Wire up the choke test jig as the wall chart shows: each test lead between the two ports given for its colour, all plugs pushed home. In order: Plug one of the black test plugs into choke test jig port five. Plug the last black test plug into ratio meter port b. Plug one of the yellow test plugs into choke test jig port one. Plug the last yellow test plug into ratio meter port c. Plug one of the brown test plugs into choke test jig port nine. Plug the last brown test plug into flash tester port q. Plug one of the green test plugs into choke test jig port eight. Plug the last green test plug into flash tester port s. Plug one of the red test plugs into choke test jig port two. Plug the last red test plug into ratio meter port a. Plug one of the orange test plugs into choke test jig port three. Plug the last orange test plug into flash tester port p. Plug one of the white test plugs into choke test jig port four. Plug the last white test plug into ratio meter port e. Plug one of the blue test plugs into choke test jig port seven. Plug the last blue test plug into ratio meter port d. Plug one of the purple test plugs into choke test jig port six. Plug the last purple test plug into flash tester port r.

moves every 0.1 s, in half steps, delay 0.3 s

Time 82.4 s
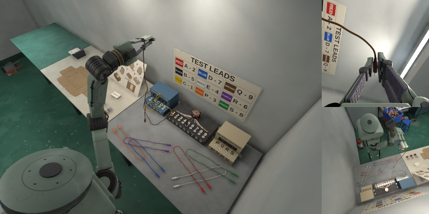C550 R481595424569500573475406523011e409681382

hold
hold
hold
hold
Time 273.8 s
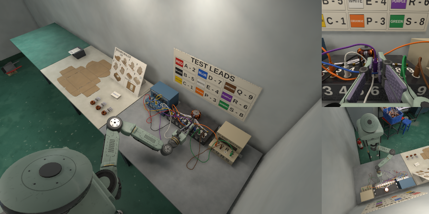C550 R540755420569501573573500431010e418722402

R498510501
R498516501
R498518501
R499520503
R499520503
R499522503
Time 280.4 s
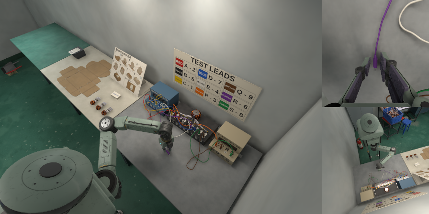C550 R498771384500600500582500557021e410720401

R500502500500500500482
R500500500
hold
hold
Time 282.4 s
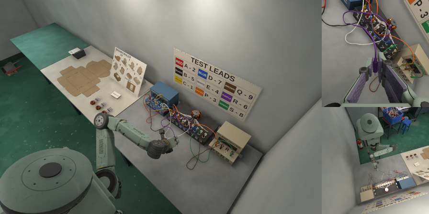C550 R511734381541570558586449501010e411701395

R628486448545530499500e622508476
R627486450542528498500e615524474
R632488463542522497500e606522469
R631492483538514494500e597534468
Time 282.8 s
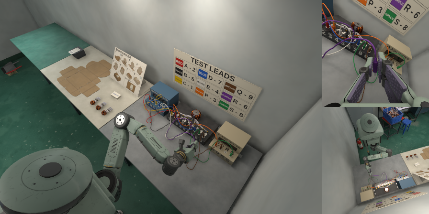C550 R541729369558545568581458458011e440700393

R629496511536506492500e584534469
R622508538536500494500
R608540550541498501500
R582576545540500510500
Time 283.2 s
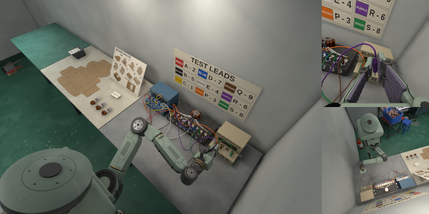C550 R569726363568523570573471438011e463704387

R548602530535504512500
R518608512524506512500
R503592501512504508500e516538498
R499562498e513524495
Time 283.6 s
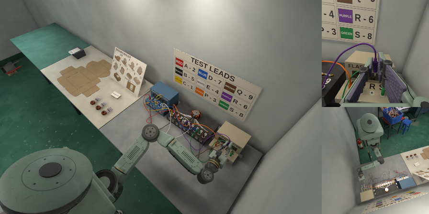C550 R589736372567504574574491434011e477711380

R500534500
hold
R500500500500500500500
hold
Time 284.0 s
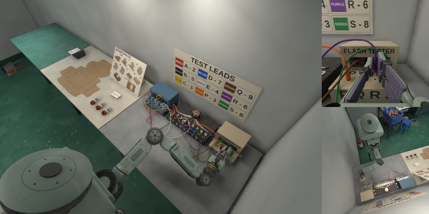C550 R590753372568501573573500432010e481718379

R500500500
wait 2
R500504500
R500508500
R500510500
R500512500
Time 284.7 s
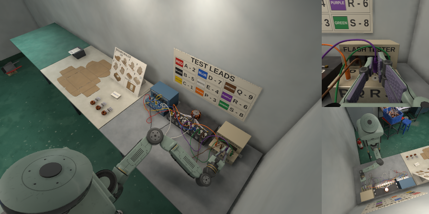C550 R590753373568501573573500432010e481719379

R500512500
R500512500
R501514502
R501516502
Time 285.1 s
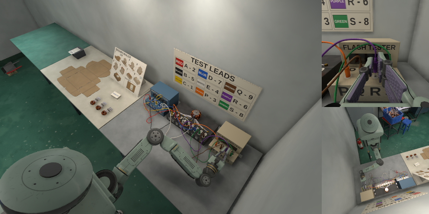C550 R590755373568501573573500432010e482720379

R501520502
R501518502
R501520502
R501524502
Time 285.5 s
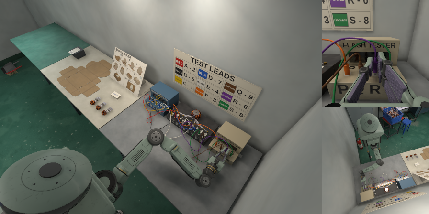C550 R590757373568500573573500432011e482722379

R501524502
R501524502
hold
hold
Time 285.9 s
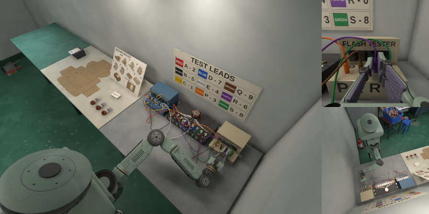C550 R590757372568499573573499432011e483723379

R501508502498500505510
R501500502498500505511
R501498502
hold
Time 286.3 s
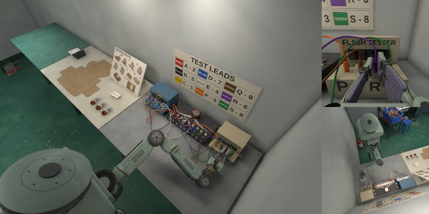C550 R590758372568499573573499432011e483723379

hold
R497500497
R483496483
R466488462
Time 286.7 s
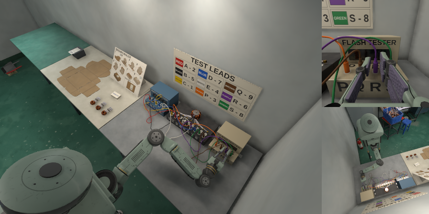C550 R590758373568501573573500432022e482722379

R445476442498500501500e497476497
R429466429493498505500e493468498
R418460433485498512500e480464508
R409456448478498521500
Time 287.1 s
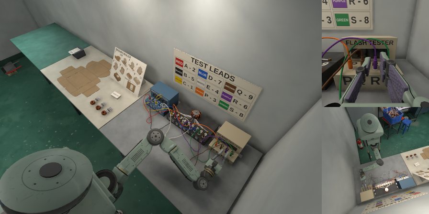C550 R585756367569501573573500431022e482721379

R401458483472498526500
R394462514471500529500
R399468538473500525500
R412472543476498522500
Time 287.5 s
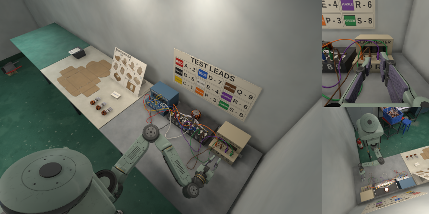C550 R567748354568518571573500431022e477714381

R433480537484498515500
R456488524490498508500
R479494513
R493498505
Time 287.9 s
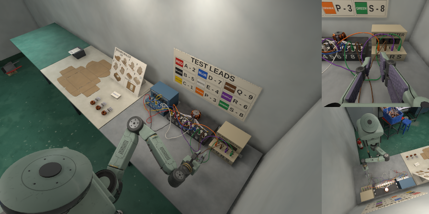C550 R547741362562542566573500431022e456710392

R500500500501500502500
hold
R500500500
R497500503500498500500
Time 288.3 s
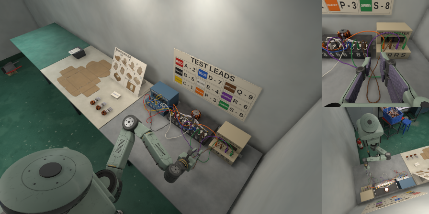C550 R542740364561545565573500432022e449710395

R480500521500494500500
R458500540500488500500
R431500564500476500500e441496515
R414502581500466500500e432496514
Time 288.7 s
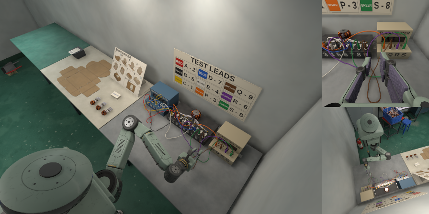C550 R542740364560545565573500432022e449710395

R405500591500460500500e425496512
R401500593500460500500e414470500
R400500591500466500500e401466494
R400500591500474500500e388488493
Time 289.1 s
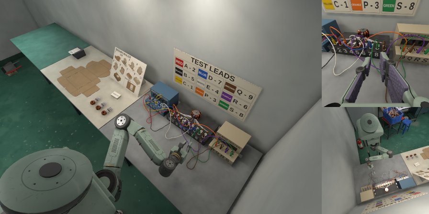C550 R529740376550545574583500444022e437710398

R402500590500486500500
R406500589501498502500
R408500588500512500500
R408502588500526500500
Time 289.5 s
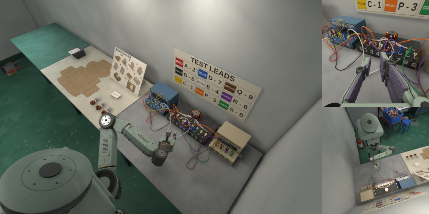C550 R505740398530545584594499467022e416706397

R409500585500534500500
R409500585500538500500
R410498583502538499500
R421498572502532499500
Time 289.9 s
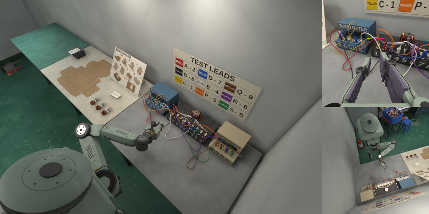C550 R485741417539546580590500456022e378717389

R442498555501522497500
R460498540501514497500
R478500520500506500500
hold
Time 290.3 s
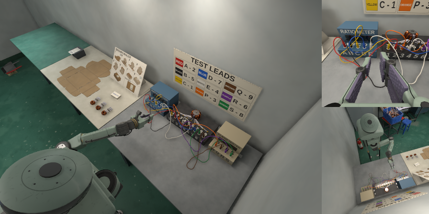C550 R468740434558546568576500435022e350731366

hold
hold
hold
hold
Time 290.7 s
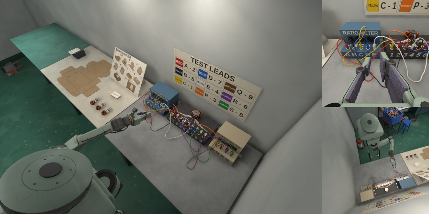C550 R464740437561545565573500432022e346733361

hold
hold
hold
hold
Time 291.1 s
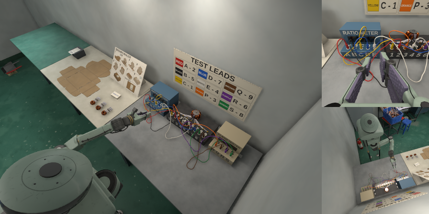C550 R464740437561545565573500432022e346733361

hold
hold
hold
hold
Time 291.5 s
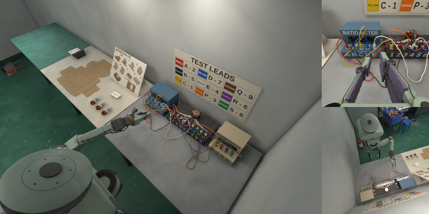C550 R464740437561545565573500432022e346733361

done
